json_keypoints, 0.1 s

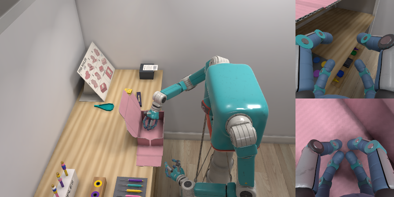R 466 -134 866, 37 38 -85, 11 -92 -37, 12, tips 0 -15 123, 15 0 123, 0 11 121, -10 0 121. L 331 113 802, 43 -88 -21, -58 -45 68, 52, tips 0 33 123, 33 0 123, 0 -33 123, -33 0 122. Base. Camera 366 1164 2196, 5 -77 -64, -100 -3 -5
{"right": {"points": [421.3, -180.4, 968.0, 463.8, -119.6, 872.3, 467.4, -149.2, 860.5], "thumb": [0.0, -14.8, 123.4], "index": [14.6, 0.0, 123.2], "middle": [0.0, 10.6, 121.3], "ring": [-10.2, 0.0, 121.3]}, "left": {"points": [280.1, 218.6, 827.6, 310.4, 97.0, 826.6, 352.4, 129.1, 777.9], "thumb": [0.0, 32.6, 122.9], "index": [32.7, 0.0, 122.6], "middle": [0.0, -32.6, 122.8], "ring": [-32.6, 0.0, 122.5]}, "base": [0.0, 0.0, 0.000]}

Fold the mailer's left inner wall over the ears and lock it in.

{"right": {"points": [422.4, -179.9, 956.6, 463.3, -113.9, 862.4, 468.0, -155.0, 846.2], "thumb": [0.0, -14.9, 123.4], "index": [14.9, 0.0, 123.3], "middle": [0.0, 23.2, 126.8], "ring": [-22.7, 0.0, 126.8]}, "left": {"points": [307.1, 219.7, 846.6, 336.7, 98.0, 845.4, 378.6, 129.9, 796.4], "thumb": [0.0, 31.9, 122.9], "index": [33.6, 0.0, 122.6], "middle": [0.0, -32.7, 122.8], "ring": [-33.5, 0.0, 122.5]}, "base": [-0.1, 0.0, 0.000]}
